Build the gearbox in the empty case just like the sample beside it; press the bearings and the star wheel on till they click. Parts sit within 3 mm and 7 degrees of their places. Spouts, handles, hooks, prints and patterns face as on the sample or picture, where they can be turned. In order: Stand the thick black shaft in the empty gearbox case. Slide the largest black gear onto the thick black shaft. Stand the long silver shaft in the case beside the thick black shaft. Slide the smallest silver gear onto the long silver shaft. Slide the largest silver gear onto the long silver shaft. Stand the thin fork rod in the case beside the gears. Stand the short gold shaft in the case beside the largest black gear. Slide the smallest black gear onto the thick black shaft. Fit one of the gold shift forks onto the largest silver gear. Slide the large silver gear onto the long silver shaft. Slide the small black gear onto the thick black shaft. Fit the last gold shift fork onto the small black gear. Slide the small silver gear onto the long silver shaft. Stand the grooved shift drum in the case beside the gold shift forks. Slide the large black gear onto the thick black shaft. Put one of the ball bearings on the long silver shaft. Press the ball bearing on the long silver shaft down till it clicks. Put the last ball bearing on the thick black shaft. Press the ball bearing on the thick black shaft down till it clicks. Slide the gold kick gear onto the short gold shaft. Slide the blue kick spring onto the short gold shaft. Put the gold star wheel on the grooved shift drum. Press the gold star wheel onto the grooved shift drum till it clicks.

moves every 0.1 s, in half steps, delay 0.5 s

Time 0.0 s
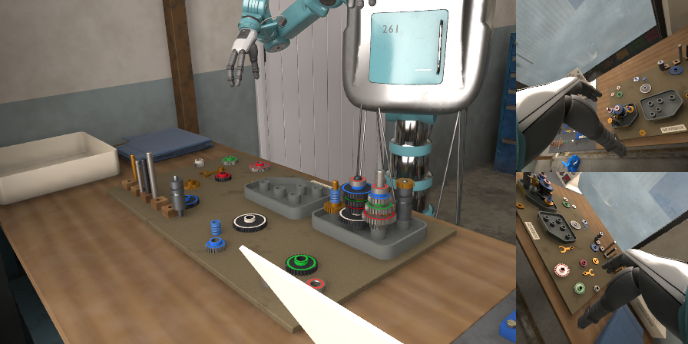C520 R489543576500600500451500413096t515488623i521606624m504606625e514520663 L553496491500600500549500587096t515512623i521394624m504394625e633461486

hold
B503502496
B513507485
B525513470
B537519456
B546524446
B552526440
B554527437
B553526438
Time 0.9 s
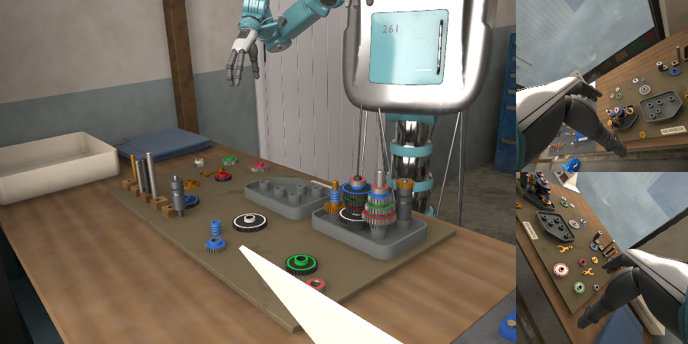C520 R489543576500600500448500415096t515488623i521606624m504606625e515520663 L550496490500600500552500585096t515512623i521394624m504394625e631461483

B548524443
B540521451
B530516463
B519510477
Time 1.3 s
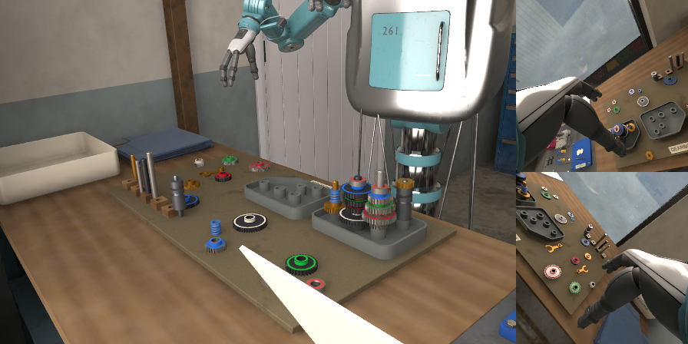C520 R486543573500600500433500426096t515488623i521606624m504606625e529521654 L530496477500600500567500574096t515512623i521394624m504394625e606461454

hold
hold
hold
hold
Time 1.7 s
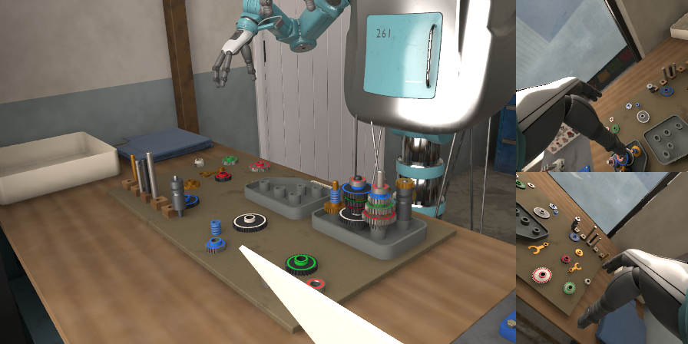C520 R483543572500600500423500436096t515488623i521606624m504606625e537521647 L513496470500600500577500564096t515512623i521394624m504394625e588461439

hold
hold
hold
R498500499 L501502498
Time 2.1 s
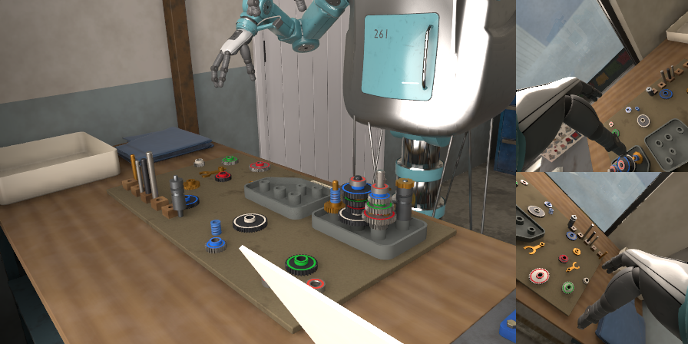C520 R483543573500600500421500438096t515488623i521606624m504606625e538520644 L510496470500600500579500562096t515512623i521394624m504394625e581461435

R489504485 L506510482
R478508469 L510522463
R463510452 L517534441
R454512440 L521542426
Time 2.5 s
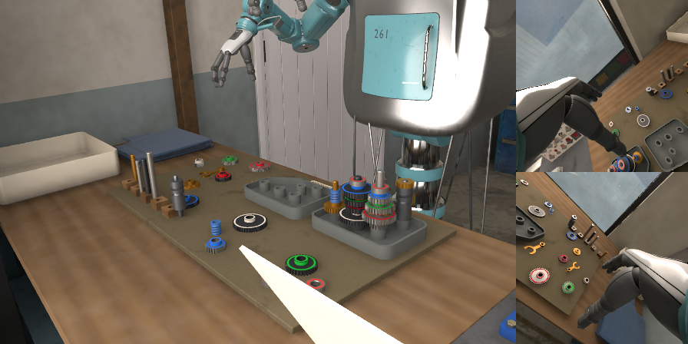C520 R483543573500600500421500438096t515488623i521606624m504606625e539520645 L510496470500600500579500562096t515512623i521394624m504394625e581461435

R454514437 L524546419
R456514441 L525548417
R464510454 L526548415
R475508470 L525548417e557528465
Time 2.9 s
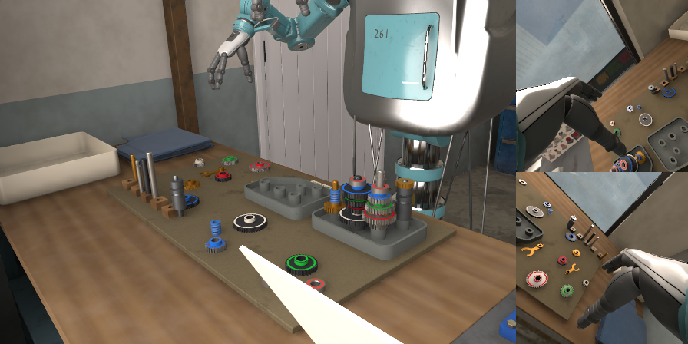C520 R479544569500600500421500438096t515488623i521606624m504606625e534519644 L511499465500600500579500562096t515512623i521394624m504394625e583463432

R487504483 L525548417e559524469
L526548418
L524546421
L521540429
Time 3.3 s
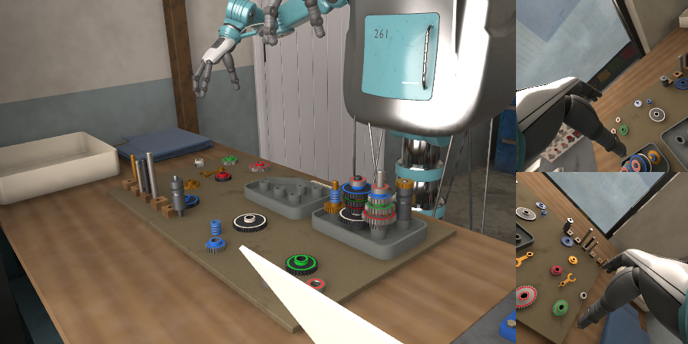C520 R470547556500600501421501438096t515488623i521606624m504606625e517508640 L516509448500600500579500562096t515512623i521394624m504394625e594470422

L515532444
L511524461
L507512480
L503504492
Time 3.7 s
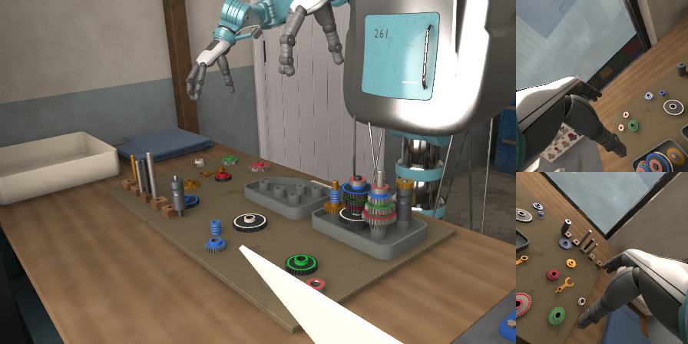C520 R467548553500600500421500438096t515488623i521606624m504606625e511501638 L521519431500600500579500562096t515512623i521394624m504394625e606477415

hold
hold
L499498502
Re499502502 Le498498499
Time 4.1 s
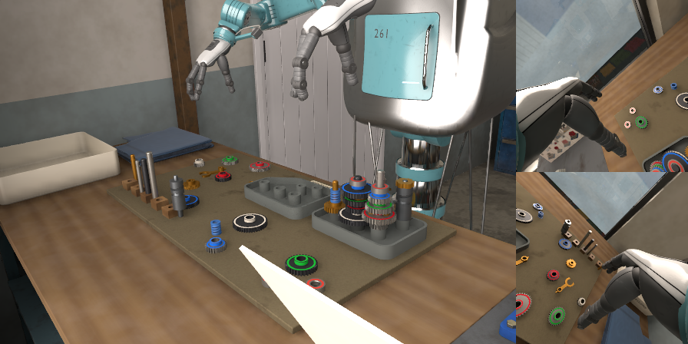C520 R468548553500600500421500438096t515488623i521606624m504606625e511501638 L524525421500600500579500562096t515512623i521394624m504394625e613481413

R500498500e499512502 L500498500e498502499
Re498522499 Le500510497
Re498530499 L500496500e498516496
Re497534498 Le496520495
Re495540497 Le496522495
Re493540495 Le496522495
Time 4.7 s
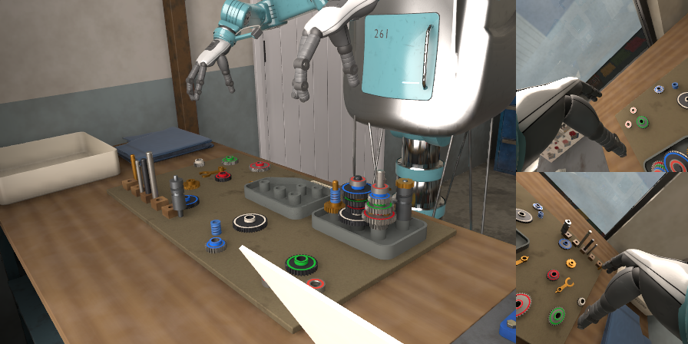C520 R468548553500600500421500438096t515488623i521606624m504606625e511502638 L524525420500600500579500562096t515512623i521394624m504394625e614481413

R500498500e492542494 Le493524495
Re492540494 Le493524495
Re490536493 Le493524495
R500500500e489532495 Le493522495
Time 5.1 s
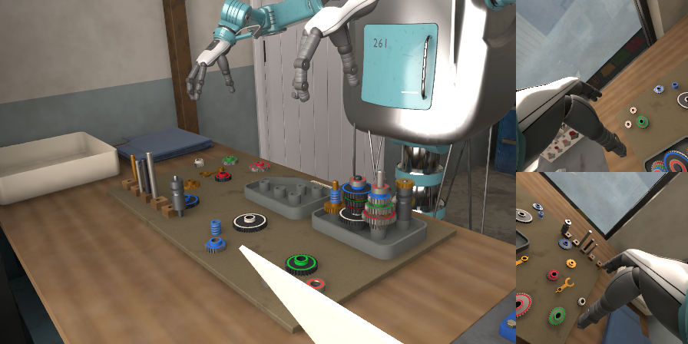C520 R468548553500600500421500438096t515488623i521606624m504606625e510509637 L525525420500600500579500562096t515512623i521394624m504394625e613486412

Re487534493 L500502500e492524494
Re489530492 Le493522495
R500500500e492524494 Le492518497
R500502500e492516497 Le494512498
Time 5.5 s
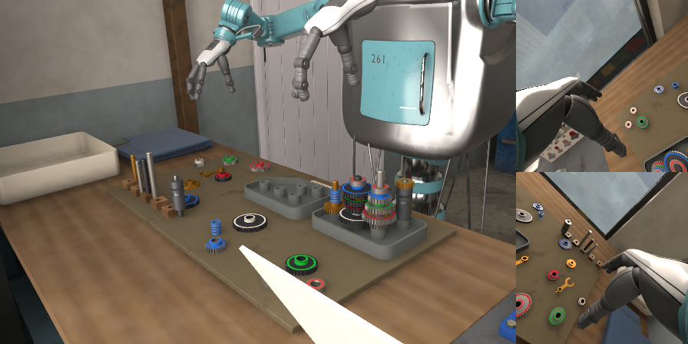C520 R468547553500600500421500438096t515488623i521606624m504606625e509516636 L525525420500600500579500562096t515512623i521394624m504394625e612489411

Re494512498 L500504500
hold
L500500500
hold
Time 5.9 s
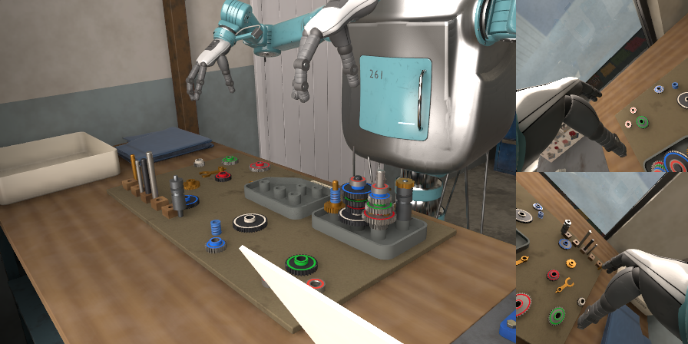C520 R468547553500600500421500438096t515488623i521606624m504606625e507523635 L525525420500600500579500562096t515512623i521394624m504394625e611494410

hold
hold
hold
hold
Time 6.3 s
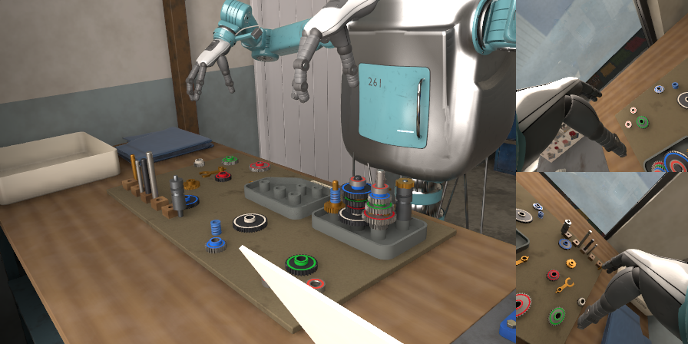C520 R467548553500600500421500438096t515488623i521606624m504606625e506526634 L524525420500600500579500562096t515512623i521394624m504394625e610496409

Ri499500500m500490500
Ri497500500m500466493
Ri495500500m501445471
Ri495500500m502450457
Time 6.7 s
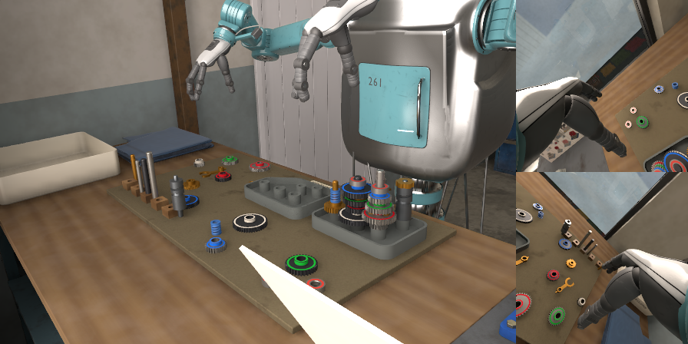C520 R468548553500600500421500438096t515488623i521606624m504606625e506525634 L525525420500600500579500562096t515512623i521394624m504394625e610496409

Rm502472461
hold
Rm500497491
Rm500500494
hold
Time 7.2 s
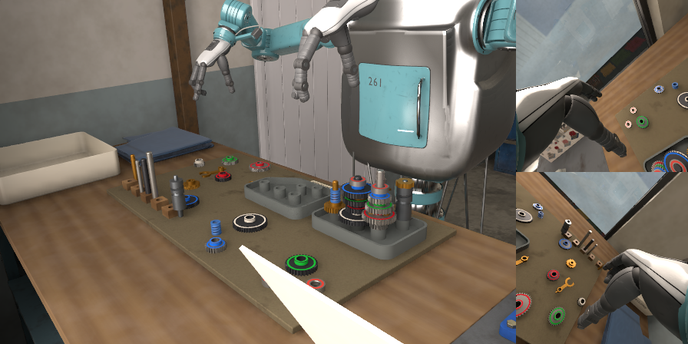C520 R468548553500600500421500438076t515488623i517605624m505552600e506525634 L525525420500600500579500562096t515512623i521394624m504394625e610496409

hold
hold
R487504481t500501500i500495501
R470510459t500506502i500488502
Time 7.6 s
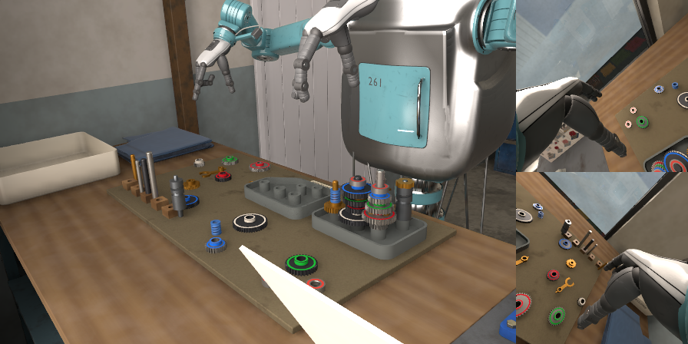C520 R468548553500600500421500438072t515488623i515605624m506543577e506525634 L525525420500600500579500562096t515512623i521394624m504394625e610496409

R452514434500498500500t500512501i500484501
R440518418t500515501i500486500e448334436
R436520410t500512500i500488500
R435522405t500510499i500488500
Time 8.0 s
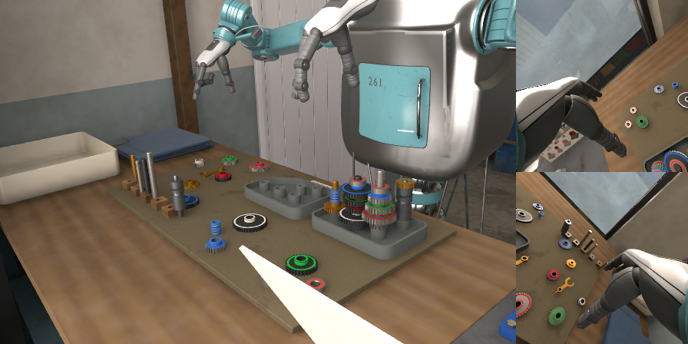C520 R467548553500600500421500438072t515488623i515605624m506544574e506525634 L525525420500600500579500562096t515512623i521394624m504394625e610496409

R434520404497498500500t500512500i500487500
R434520404497496500500t500512500i500488500
R434520404t500512500i500495500
R435522405499498502500t500510500i500496500
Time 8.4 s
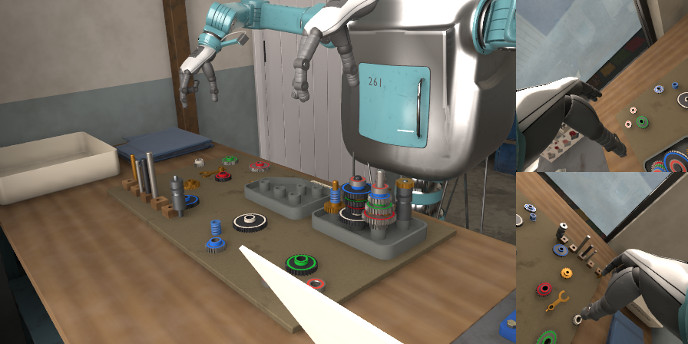C520 R457551539500600501422501438049t515501625i515588625m506544574e497500627 L525525420500600500579500562096t515512623i521394624m504394625e610496409

R437530406499498502500t500501500i500496500
R440538413t501511498i502483497m500500498
R452548434t500502500i500499500m500500501
R468554455t500509499i500494499m500500499
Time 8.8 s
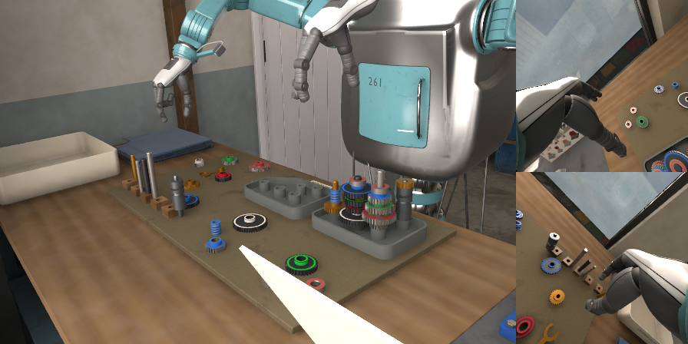C520 R443555520501600501423501436029t515514624i515573625m506544574e487483603 L525525420500600500579500562096t515512623i521394624m504394625e610496409

R483544478t499498501i498508501m500500501
R495528494i499505501
R500514500
R500506500
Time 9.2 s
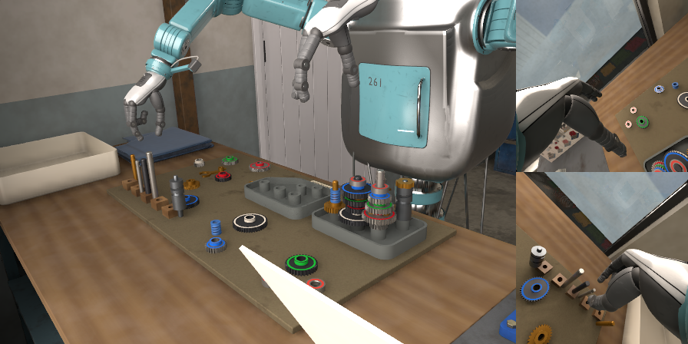C520 R431562502501600501423501436015t516524624i516563624m506544573e481485579 L525525420500600500579500562096t515512623i521394624m504394625e610496409

Ri500501500
hold
hold
R500516503500498500500t500506500i500494500
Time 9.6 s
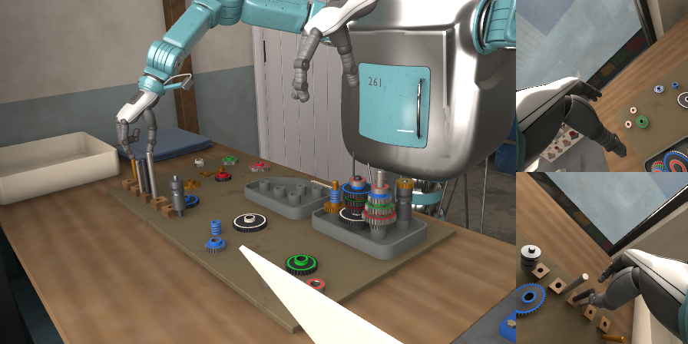C520 R428569498500600500423500436017t515524624i515569625m506544574e480491571 L525525420500600500579500562096t515512623i521394624m504394625e610496409

R500530503
R500534503t500506500i500494500
R500526500t500505500i500494500
R500514500t500505500i500494500
Rt500505500i500494500
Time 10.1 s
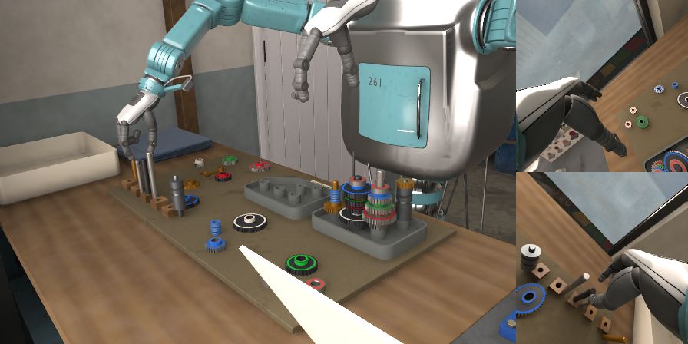C520 R428570498500600500423500436019t515523625i515570626m506544574e479492571 L525525420500600500579500562096t515512623i521394624m504394625e610496409

Rt500505500i501493500
Rt500501500i501496500
Rt500506498i501494498
Rt501511496i502490495m500500497
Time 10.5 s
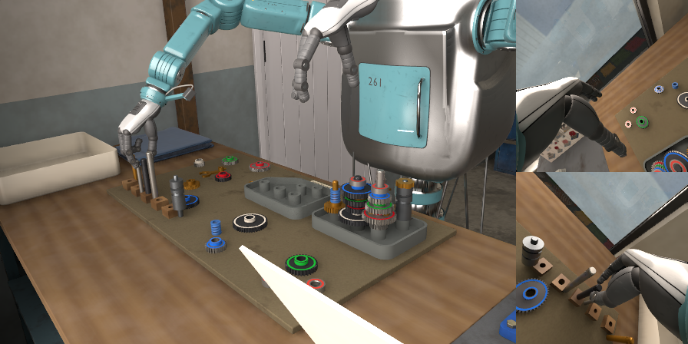C520 R428576498500600500424500435009t515530625i515563626m506544574e479494570 L525525420500600500579500562096t515512623i521394624m504394625e610496409

Rt502515495i502487495
Rm500500497
Rm500500497
Ri502486495m500500497
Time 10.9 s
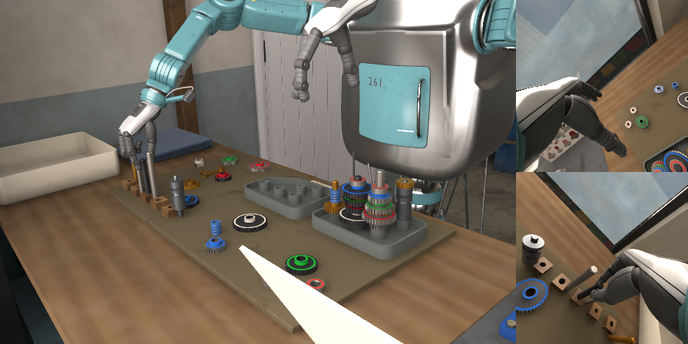C520 R428576498500600500424500435004t515532625i516558627m506544574e479495570 L525525420500600500579500562096t515512623i521394624m504394625e610496409

Rm500500497
hold
Ri502487495m500500497
hold
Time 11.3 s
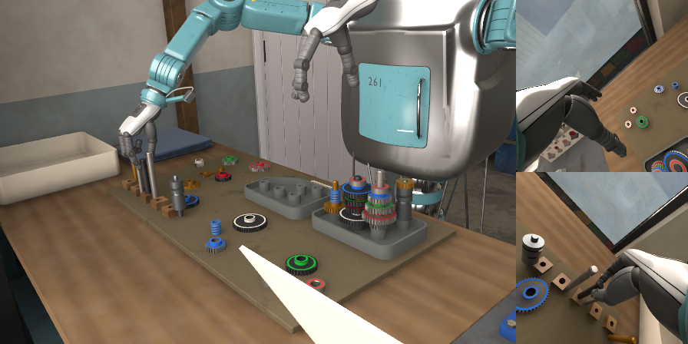C520 R428576498500600500424500435002t515534624i516558626m506544571e479495570 L525525420500600500579500562096t515512623i521394624m504394625e610496409

hold
R500486500m500500497
R500468500
R500444500
R506426502
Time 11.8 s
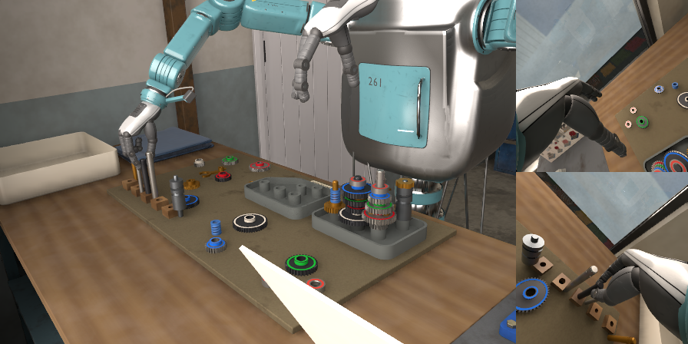C520 R428576498500600500424500435002t515534624i516557626m506544566e479495570 L525525420500600500579500562096t515512623i521394624m504394625e610496409

R535426506
R567438509
R591460513e516458546
R602478512e511478550
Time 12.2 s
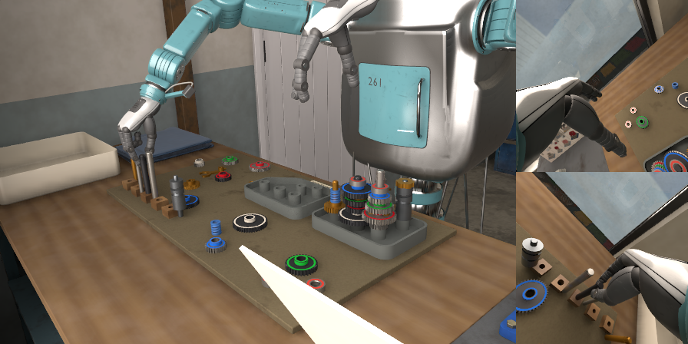C520 R428572498500600500424500435002t515534624i516557625m506544564e479493570 L524525420500600500579500562096t515512623i521394624m504394625e610496409

R606490507e508488537
R605494501
R607498495
R607498491
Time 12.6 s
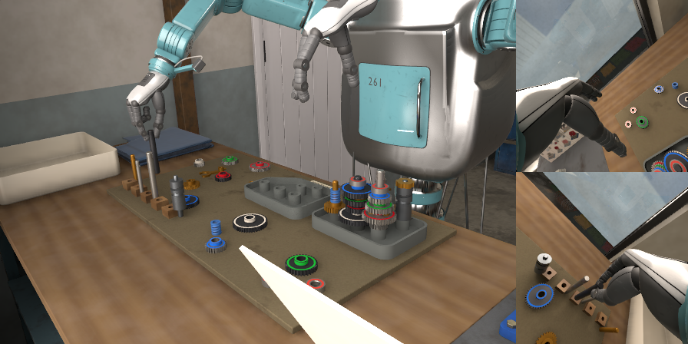C520 R440558500500600500424500435002t515534624i516557625m506544563e483482579 L525525420500600500579500562096t515512623i521394624m504394625e610496409

R606500485e498500486
R606498479e495504472
R603500473e495506455
R599498468e497504442
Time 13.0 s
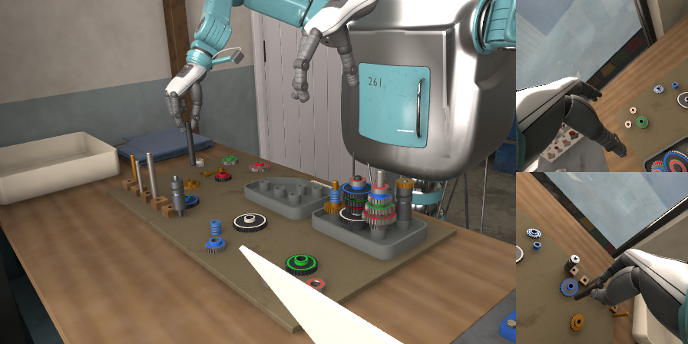C520 R459556501499600500424499435002t515534624i516557625m506544563e484480584 L525525420500600500579500562096t515512623i521394624m504394625e610496409

R587504464e496512436
R574506465e486546441
R565512468e469604451 Le500504500
R540512479e471604472
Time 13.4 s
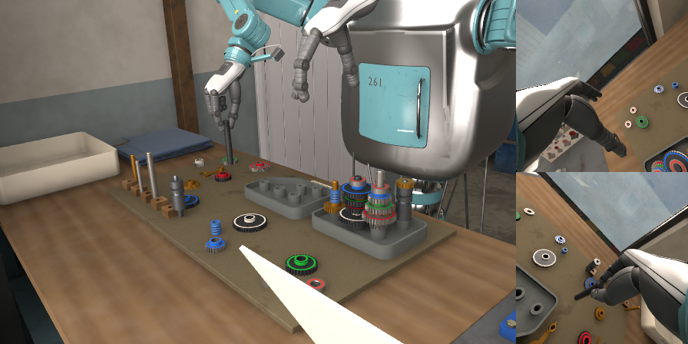C520 R481556497500600500424500435002t515534624i516557625m506544563e484479580 L524525420500600500579500562096t515512623i521394624m504394625e610496409

R513508492e486554492
Re496512502
hold
hold
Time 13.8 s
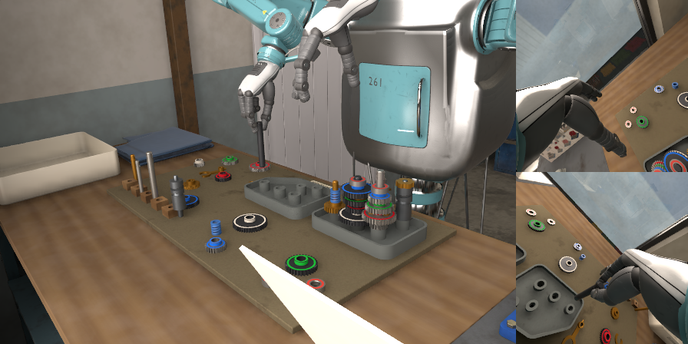C520 R498557490500600500424500435002t515534624i516557625m506544563e483482567 L525525420500600500579500562096t515512623i521394624m504394625e610496409

R500500500
R500500500500498500500
R503502500500492500500
R504504498500486500500e501482508
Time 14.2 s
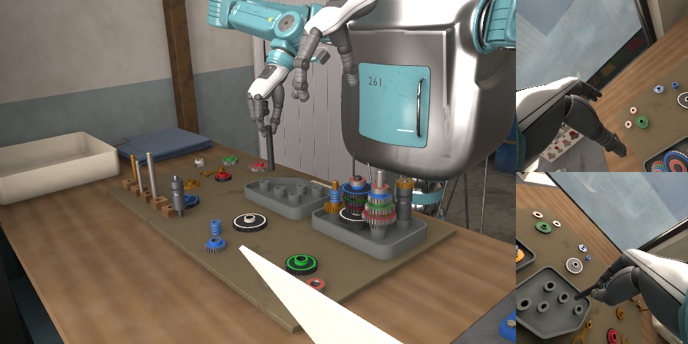C520 R502558488500600500424500435002t515534624i516557625m506544563e479496564 L525525420500600500579500562096t515512623i521394624m504394625e610496409

R506508495500478500500e505472506
R507512493500470500500e503474512
R509514494498466499500e501488516
R509514494498466499500e500494514
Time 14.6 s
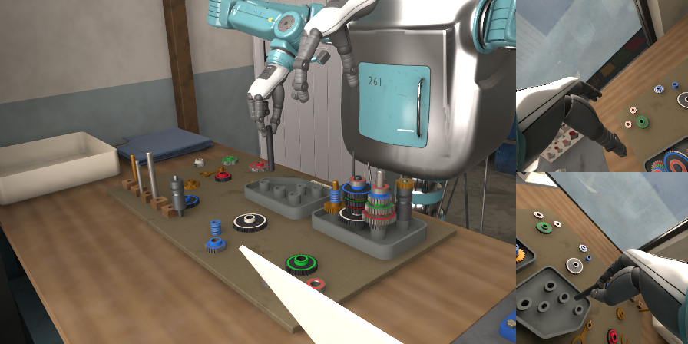C520 R502559488500600500425500433002t515534624i516557625m506544563e479496564 L525525420500600500579500562096t515512623i521394624m504394625e610496409

R507514493500466500500e502486511
R507512493500464500500e503492507
R509512494500466500500e499500512
R509512494498470499500e498506506
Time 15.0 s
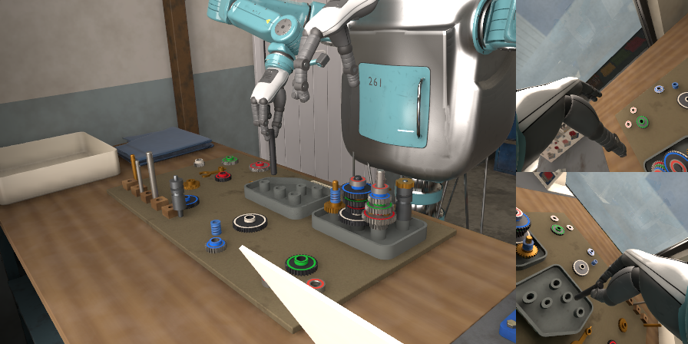C520 R503561487500600500437500422002t515534624i516557625m506544563e480492565 L525525420500600500579500562096t515512623i521394624m504394625e610497409

R506512495500476500500
R501502496499480502500
R503502500500488500500
R501502498
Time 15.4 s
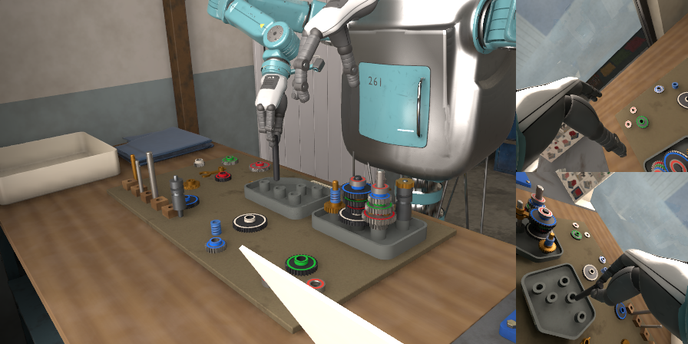C520 R505564485500600500459500409002t515534624i516557625m506544563e480490567 L525525420500600500579500562096t515512623i521394624m504394625e610496409

hold
hold
hold
hold
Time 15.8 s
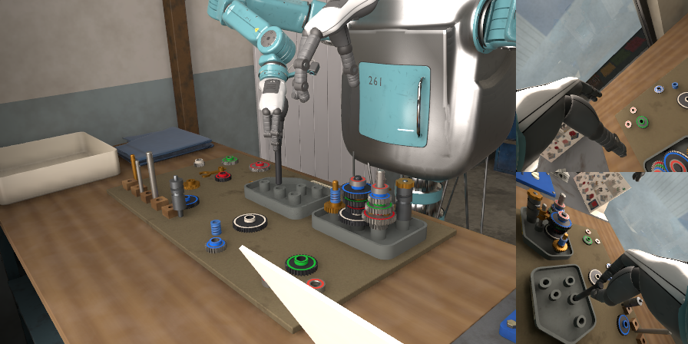C520 R506566485500600500475499403002t515534624i516557625m506544563e480491569 L525525420500600500579500562096t515512623i521394624m504394625e610496409

hold
R500500500
R500504503496500499500
R499508504
R499508504496500499500
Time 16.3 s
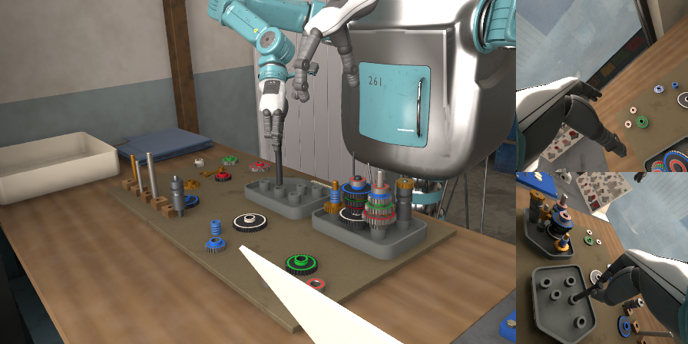C520 R506566484500600500475500403002t515534624i516557625m506544563e480491569 L525525420500600500579500562096t515512623i521394624m504394625e610496409

R499508502
R500508500500500500500
R500506500
R500506500
R500508500
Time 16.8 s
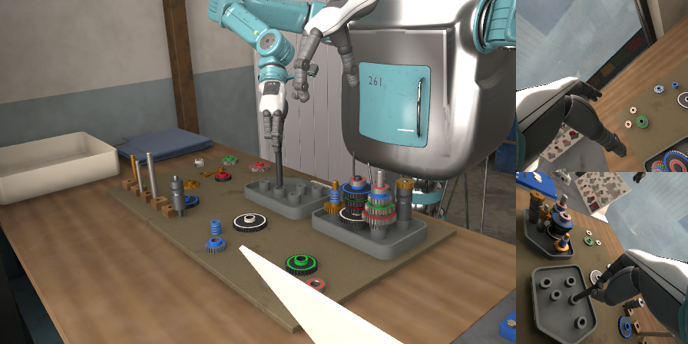C520 R506567485500600498475498403002t515534624i516557625m506544563e479492570 L525525420500600500579500562096t515512623i521394624m504394625e610496409

R500510500
R500510500
R500510500
R500510500
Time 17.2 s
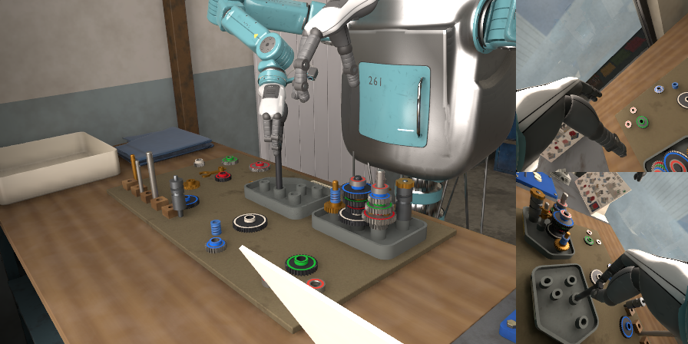C520 R506568485500600497475497403002t515534624i516557625m506544563e479494570 L525525420500600500579500562096t515512623i521394624m504394625e610496409

R500512500
R500512500
hold
hold
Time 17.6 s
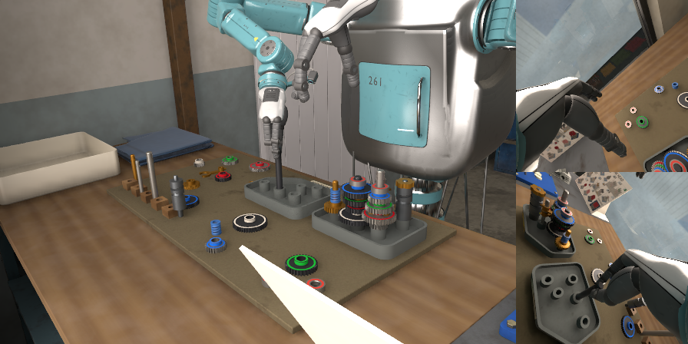C520 R506571485500600497475497403002t515534624i516557625m506544563e479495569 L525525420500600500579500562096t515512623i521394624m504394625e610496409

hold
R500500500
hold
hold
